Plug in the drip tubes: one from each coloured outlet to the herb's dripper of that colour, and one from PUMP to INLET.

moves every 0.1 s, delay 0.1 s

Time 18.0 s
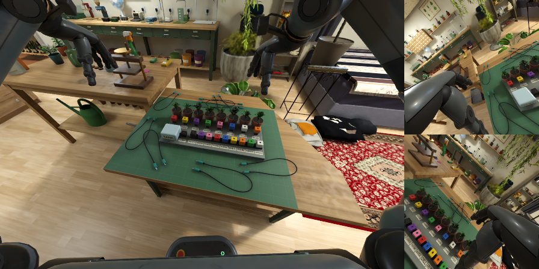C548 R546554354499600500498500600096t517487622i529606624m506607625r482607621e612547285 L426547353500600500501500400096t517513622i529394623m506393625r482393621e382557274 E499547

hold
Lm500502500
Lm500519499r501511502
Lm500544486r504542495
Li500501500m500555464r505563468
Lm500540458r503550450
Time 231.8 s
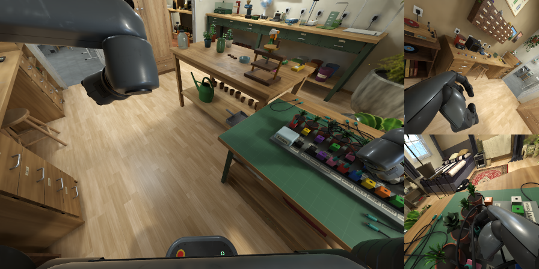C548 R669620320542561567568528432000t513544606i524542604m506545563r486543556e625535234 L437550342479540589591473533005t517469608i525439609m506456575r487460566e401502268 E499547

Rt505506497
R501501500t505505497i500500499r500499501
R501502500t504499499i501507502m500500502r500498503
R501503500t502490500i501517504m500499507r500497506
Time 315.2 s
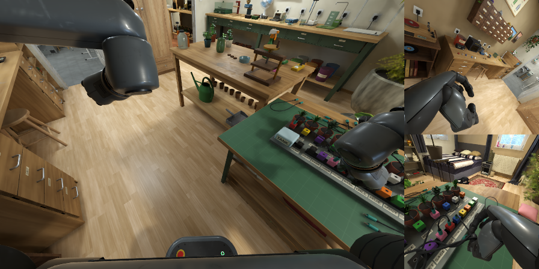C548 R620606303518588544578514439000t516543608i524550609m506545563r486543556e622540219 L437551342479540589591474533005t517469608i525439609m506456575r487460566e400502268 E499547

hold
hold
hold
hold
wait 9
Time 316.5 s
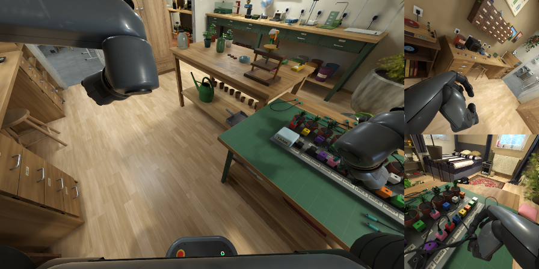C548 R620606303518588544578514439000t516543608i524550609m506545563r486543556e622540219 L437551342479540589591474533005t517469608i525439609m506456575r487460566e400502268 E499547

hold
hold
hold
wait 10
R503500500
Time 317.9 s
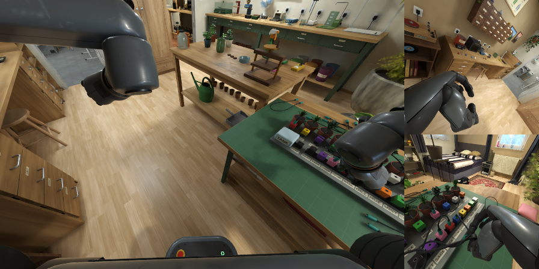C548 R619606303518588544578514439000t516543608i524550609m506545563r486543556e622540219 L437551342479540589591474533005t517469608i525439609m506456575r487460566e400502268 E499547

R507501500
R505501500
hold
hold
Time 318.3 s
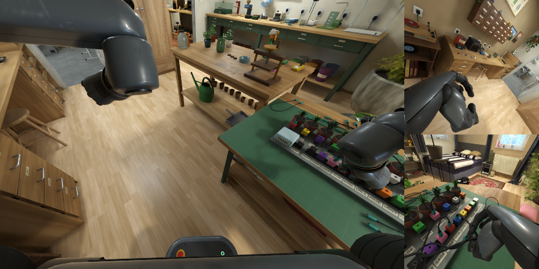C548 R622607303518588544578514439000t515543608i524550609m506545563r486543556e622540218 L437551342479540589591474533005t517469608i525439609m506456575r487460566e400502268 E499547

hold
hold
R501500499
hold
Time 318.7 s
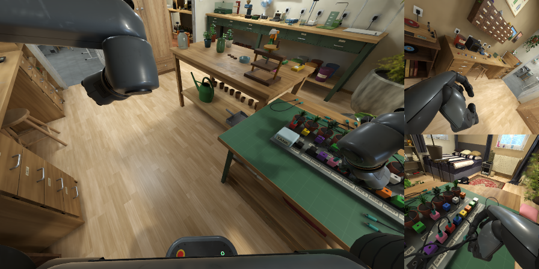C548 R622607303518588544578514439000t515543608i524550609m506545563r486543556e622540218 L437551342479540589591474533005t517469608i525439609m506456575r487460566e401502268 E499547

hold
hold
hold
hold
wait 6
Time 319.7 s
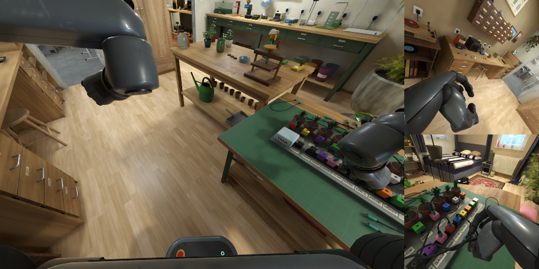C548 R622607303518588544578514439000t515543608i524550609m506545563r486543556e622540218 L437551342479540589591474533005t517469608i525439609m506456575r487460566e400502268 E499547

hold
hold
hold
hold
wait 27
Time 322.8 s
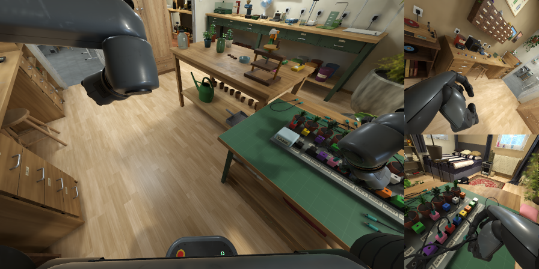C548 R622607303518588544578514439000t515543608i524550609m506545563r486543556e622540218 L437551342479540589591474533005t517469608i525439609m506456575r487460566e400502268 E499547

hold
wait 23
R500500498499499500500
R501500496498498501500
R501500495497497501500
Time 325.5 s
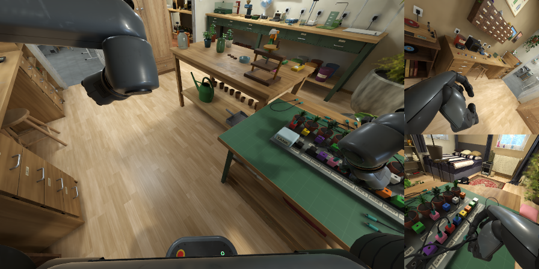C548 R622607302518588543579513440000t515543608i524550609m506545563r486543556e622540217 L437551342479540589591474533005t517469608i525439609m506456575r487460566e400502268 E499547

R501501495497497501500
R501501495497497501500
R502501495497498501500
R502501494497498501500
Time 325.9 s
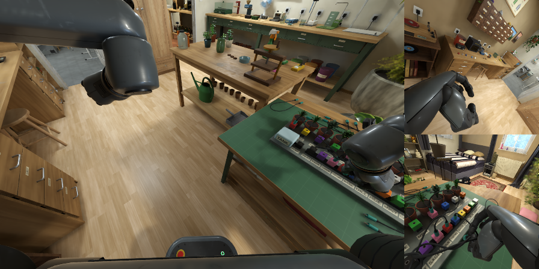C548 R623607300514591540581512443000t515543608i524550609m506545563r486543556e621541214 L437551342479540589591474533005t517469608i525439609m506456575r487460566e400502268 E499547

R501500494497497501500
R501500495497497501500e497495497
R502501495496497501500
R503501495496497501500
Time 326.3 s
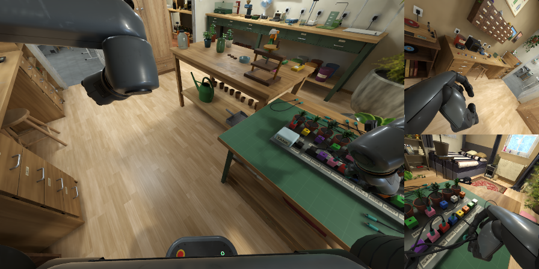C548 R623607298512593536583511446000t515543608i524550609m506545563r486543556e620539212 L437550342479540589591474533005t517469608i525439609m506456575r487460566e400502268 E499547

R502500495497498501500
R502500495497498501500
R502501495497497501500e497495496
R503501495497497501500e497494496
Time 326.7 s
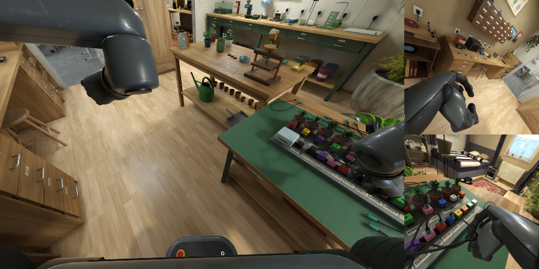C548 R624608295509595531585509448000t515543608i524550609m506545563r486543556e618538210 L437550342479540589591474533005t517469608i525439609m506456575r487460566e400502268 E499547

R503500495497497501500e497495496
R503500495497498501500
R503501495497498500500
R503501496497497500500
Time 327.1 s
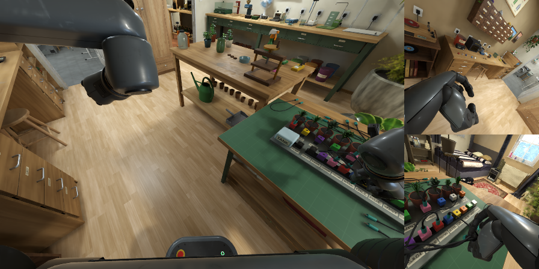C548 R626608293506596527587508451000t515543608i524550609m506545563r486543556e617537209 L437550342479540589591474533005t517469608i525439609m506456575r487460566e400502268 E499547

R502500496497497501500
R502500495497497501500
R503500495497497500500
R504501496497498500500
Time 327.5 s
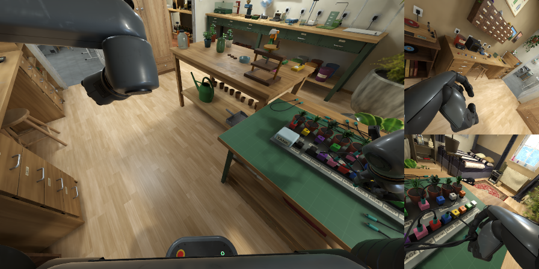C548 R627609291504597523589507455000t515543608i524550609m506545563r486543556e617536207 L437550342479540589591474533005t517469608i525439609m506456575r487460566e400502268 E499547

R504501496497498501500e498495500
R503501496496497501500e498492500
R503500496496497500500
R503500496497497500500
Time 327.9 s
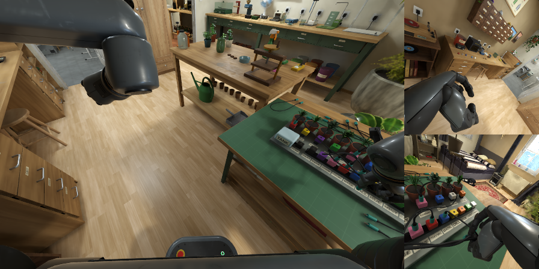C548 R628609289503598518591505458000t515543608i524550609m506545563r486543556e616534207 L437550342479540589591474533005t517469608i525439609m506456575r487460566e400502268 E499547

R504500496497497500500
R504501496498497500500
R504501496499498500500
R504501496500498500500
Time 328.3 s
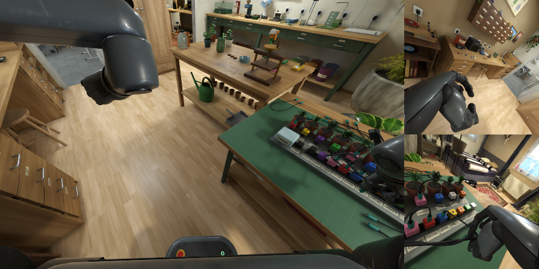C548 R630610287502599514593504462000t515543608i524550609m506545563r486543556e615534206 L437550342479540589591474533005t517469608i525439609m506456575r487460566e400502268 E499547

R505500496500497500500
R504501496500497500500e495494494
R504501496500497500500
R504501496500497500500
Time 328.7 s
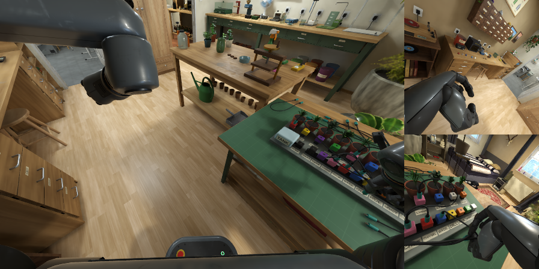C548 R632610286501599514594504466000t515543608i524550609m506545563r486543556e613532204 L437550342479540589591474533005t517469608i525439609m506456575r487460566e400502268 E499547

R505501496500497500500e495492496
R506501496500497500500e494484499
R506501496500497500500e492480501
R505501497e492475505
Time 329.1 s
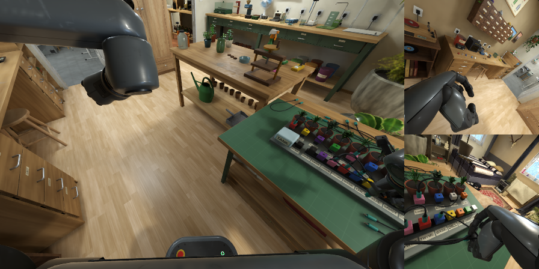C548 R634611284500599514596504471000t515543608i524550609m506545563r486543556e610527203 L437551342479540589591474533005t517469608i525439609m506456575r487460566e400502268 E499547

R505500497500498500500e491473509
R503501498500498500500e491474511
R501501499e495485507
Re498495502
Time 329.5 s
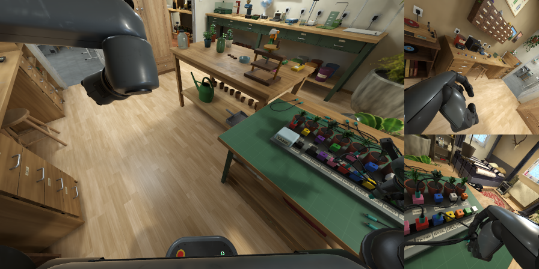C548 R636611284500599514596504474000t515543608i524550609m506545563r486543556e608517207 L437550342479540589591474533005t517469608i525439609m506456575r487460566e401502268 E499547

hold
hold
hold
R500499502i500493495r500500501
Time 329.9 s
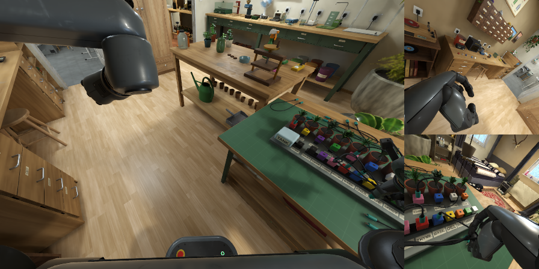C548 R636611284500599514596504474000t515543608i524550609m506545563r486543556e607517207 L437550342479540589591474533005t517469608i525439609m506456575r487460566e400502268 E499547

R500499504t503503498i500498497m500499503r500499503
R500500503t502497499i500504499m500498507r500500506
Rt502493500i501507500m500500506r500498509
Rt501493500m500499508
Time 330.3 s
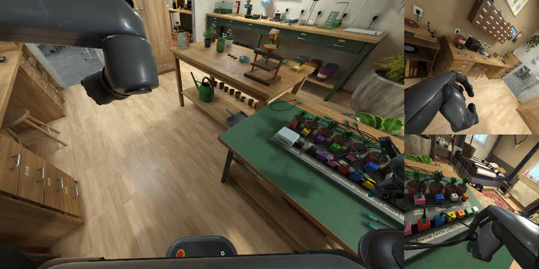C548 R636611285500599514596504473000t517539608i525553608m506544569r487542562e608517208 L437550342479540589591474533005t517469608i525439609m506456575r487460566e400502268 E499547

Rt501494500i501505501m500500506
Ri500504501
Rt500499500r500500501
Rt499501500
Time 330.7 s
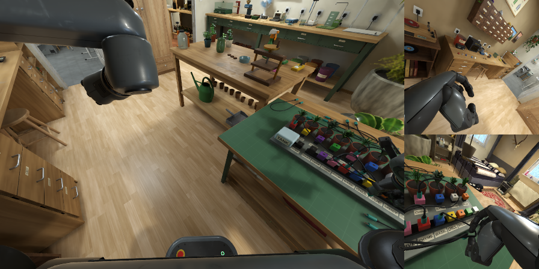C548 R636611285500599514596504474001t518534608i525559609m506544575r487540566e608517208 L437550342479540589591474533005t517469608i525439609m506456575r487460566e400502268 E499547

hold
Rt500501500
Ri500499500
R500499500i500499499
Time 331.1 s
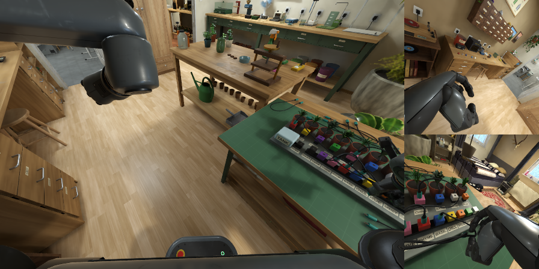C548 R636611285500599514596504474000t517535608i525559609m506544575r487540567e608517208 L437550342479540589591474533005t517469608i525439609m506456575r487460566e400502268 E499547

R500496500
R500493500500502500500i500499500
R500492500500503501500t500501500
R500491500500504500500
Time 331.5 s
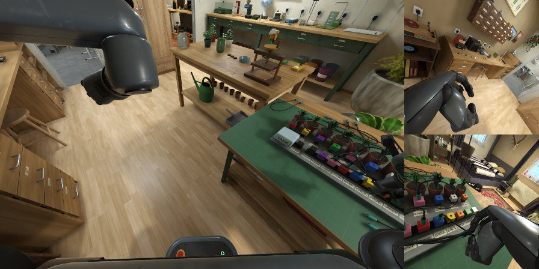C548 R636608285500599514596504471000t517535608i525558609m506544575r487540567e608517208 L437550342479540589591474533005t517469608i525439609m506456575r487460566e401502268 E499547

R500490499500505500500
R500491500500505500500
R500494500500504500500
hold
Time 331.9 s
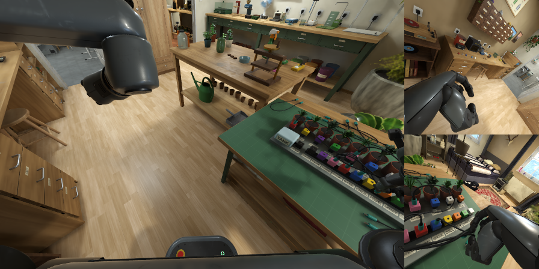C548 R636605285501599514593504465000t517535608i525557609m506544575r487540567e607517207 L437550342479540589591474533005t517469608i525439609m506456575r487460566e401502268 E499547

hold
hold
R498502503500501500500t500494500i501505500
R497504507500503500500t499487500i501511500
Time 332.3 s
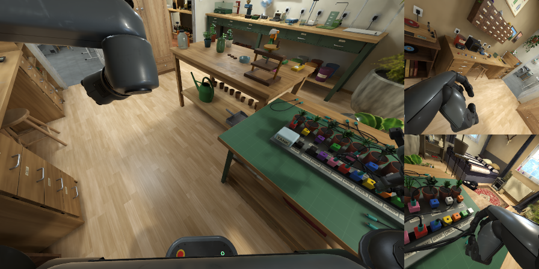C548 R636605285501599514593504464000t517534608i525559609m506544575r487540567e608517208 L437550342479540589591474533005t517469608i525439609m506456575r487460566e401502268 E499547

R497506509500505500500t500486500
R497506508500506500500t500493500
R497505507500507500500t500500499
R497504506500508500500t500502500
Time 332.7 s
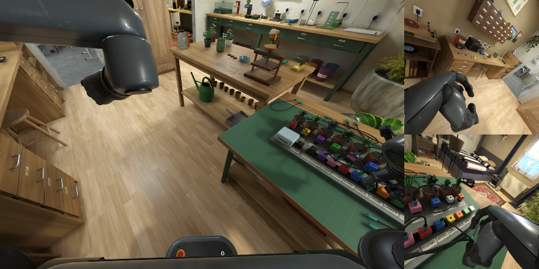C548 R634608289502599514590504456017t517523608i526568609m506544575r487540567e612518214 L437550342479540589591474533005t517469608i525439609m506456575r487460566e400502268 E499547

R497503505500508500500
R498500503500508500500
R500493499500509500500
R501486496500510500500
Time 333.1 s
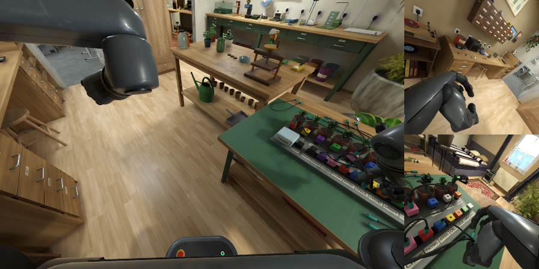C548 R634607290504599513583504445015t517524608i526568609m506544575r487540567e615520218 L437550342479540589591474533005t517469608i525439609m506456575r487460566e400502267 E499547

R502481494500511500500
R502480493500512500500e499501494
R501487495500508500500
R501496498
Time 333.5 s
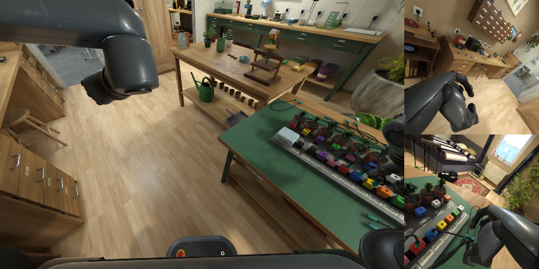C548 R634600288506599513574505432015t517524608i526568609m506544575r487540567e614520216 L437550342479540589591473533005t517469608i525439609m506456575r487460566e401502268 E499547

hold
R500500500
hold
hold
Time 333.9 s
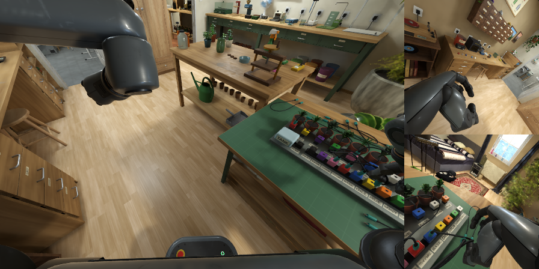C548 R635600288506599513574504432015t517524608i526568609m506544575r487540567e614520216 L437551342479540589591474533005t517469608i525439609m506456575r487460566e401502268 E499547

Rt500501500
Rt500503500i500497500
R498500501t500505500i499495500
R496499502i499495500
R495499503i499495500
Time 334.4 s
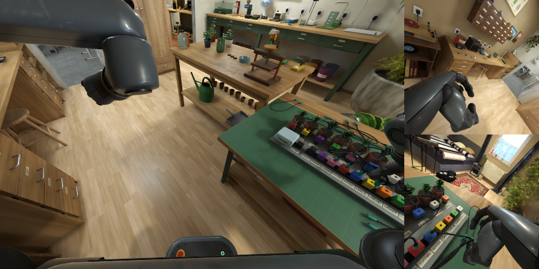C548 R634600288506599513574504432011t517527608i526565609m506544575r487540567e614520217 L437550342479540589591474533005t517469608i525439609m506456575r487460566e400502268 E499547

R495500503i499495500
R495500503t500502500i500495500
R495500502t500503500i500495500
R495500502t500503499i500494499
